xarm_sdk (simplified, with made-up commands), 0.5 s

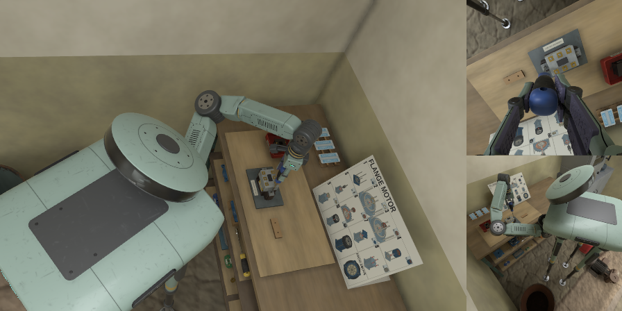R 594 -137 241, 0 0 -100, 82 57 0, 31. Base. Camera -134 -335 1341, 48 27 -83, 71 -67 19
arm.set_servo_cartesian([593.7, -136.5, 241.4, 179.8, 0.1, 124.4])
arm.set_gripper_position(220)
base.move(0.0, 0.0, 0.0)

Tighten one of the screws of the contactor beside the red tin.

arm.set_servo_cartesian([593.6, -137.5, 246.7, 179.8, 0.1, 129.5])
arm.set_gripper_position(155)
base.move(0.0, -0.1, 0.0)
